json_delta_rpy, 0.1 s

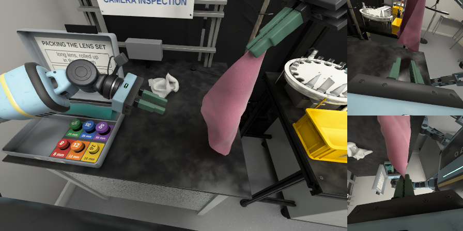R 476 -98 346, -21 62 -76, -94 -33 0, 2. L 485 86 163, -1 -93 -37, -100 1 -1, 24. Base. Head 8 50. Camera 205 11 462, 64 9 -77, 14 -99 0

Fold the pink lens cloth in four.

{"right": {"position": {"x": -3.2, "y": 0.6, "z": -0.4}, "rotation": {"roll": -0.2, "pitch": -0.1, "yaw": 2.3}, "grip": 0.00}, "left": {"position": {"x": 2.1, "y": -1.9, "z": 0.9}, "rotation": {"roll": 0.0, "pitch": 0.0, "yaw": -0.9}}}
